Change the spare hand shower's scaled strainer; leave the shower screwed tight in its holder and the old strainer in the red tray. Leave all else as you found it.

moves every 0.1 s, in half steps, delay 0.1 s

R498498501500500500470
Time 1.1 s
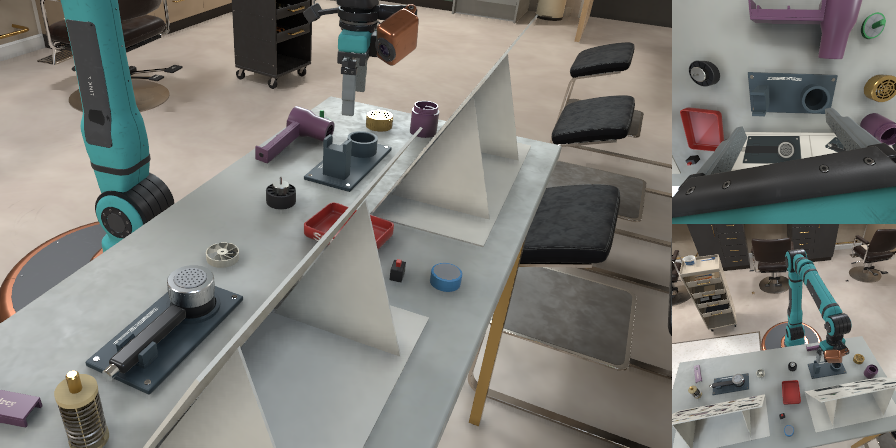C532 R511600510500600500519500598110

R491498486
R479498466
R462500436
R450500411
R442500393
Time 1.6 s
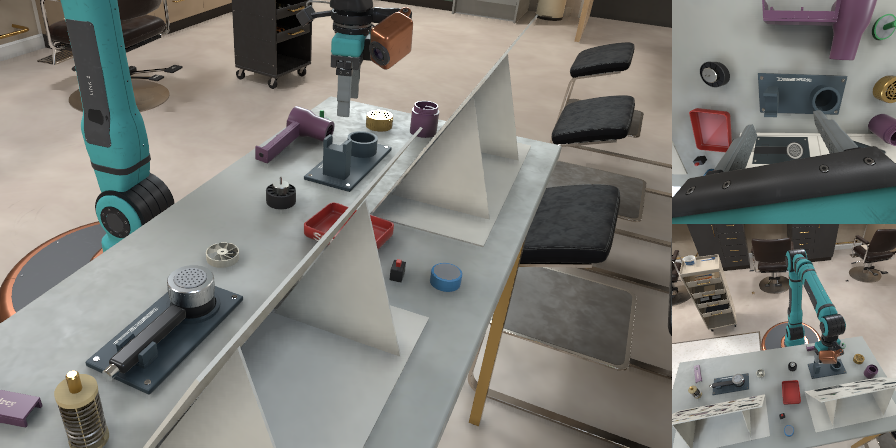C532 R507600503500600500519500598080

R437500384
R435502383
R435502385
R440502394498518501500
R448500405498546501500
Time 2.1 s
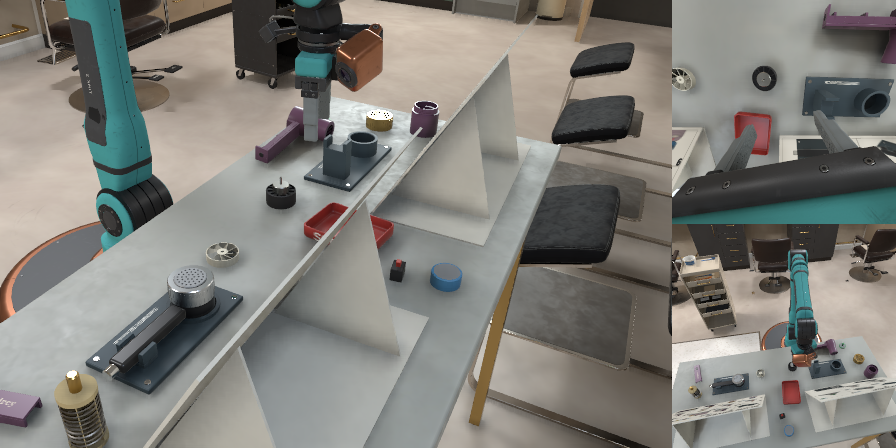C532 R494600479500600501519499598080

R453500416498580501500
R455498422498606501500
R455498422498622501500
R456498423498630501500
R456500423499630503500
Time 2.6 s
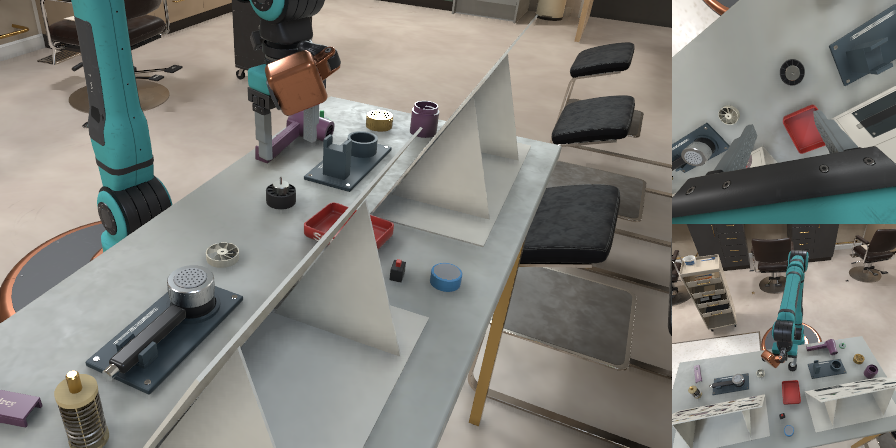C532 R484601461501600501576499565080

R456500423499630503500
R456500423499630503500
R458500422498632501500
R458500422498632501500
R456500423499630503500
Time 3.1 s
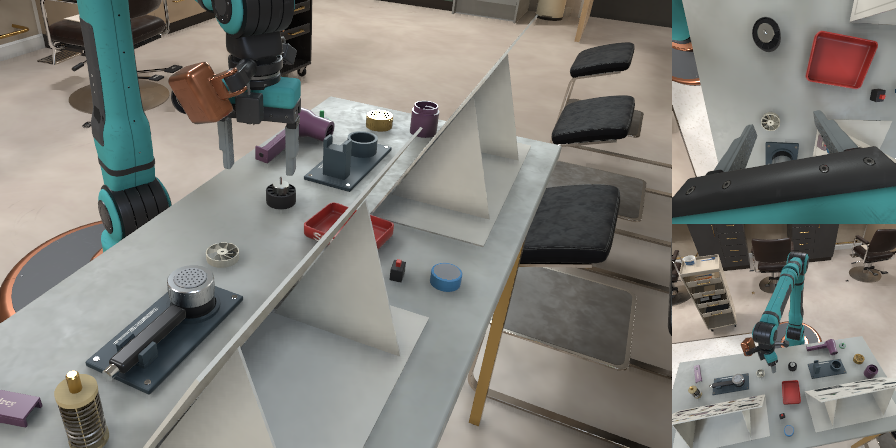C532 R475601444501600501596499474080

R457500425499628503500
R457500425501628502500
R457504425500630500500
R457502425500630500500
R457506425498630501500
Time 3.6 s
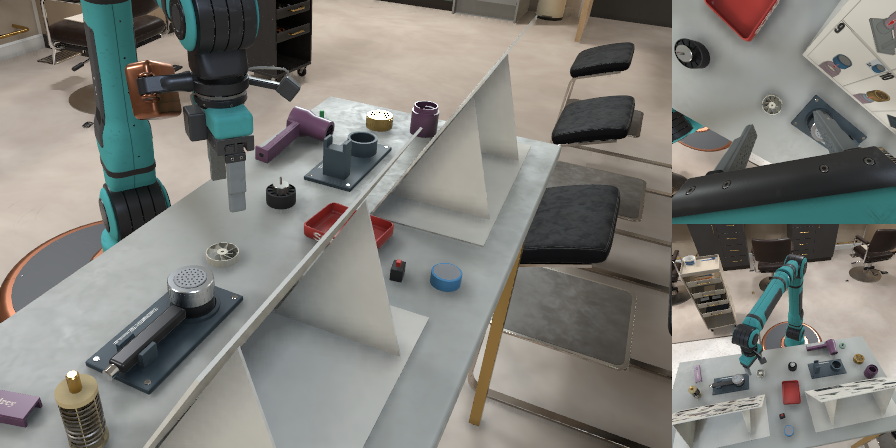C532 R466602427501600500533500405080

R457508425499628503500
R457514425501628502500
R459520429500628500500
R464526440500612500500
R473528458498586501500
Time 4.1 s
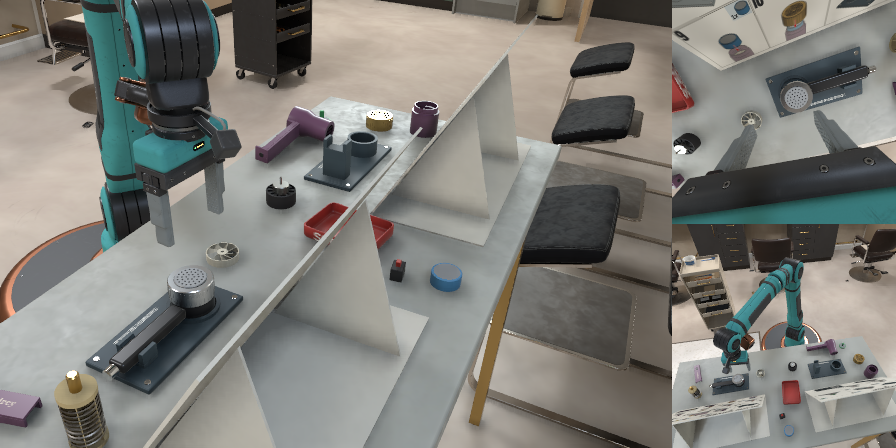C532 R457605411500600500441500419080

R484522477500552500500
R494514492
R497506499
hold
hold
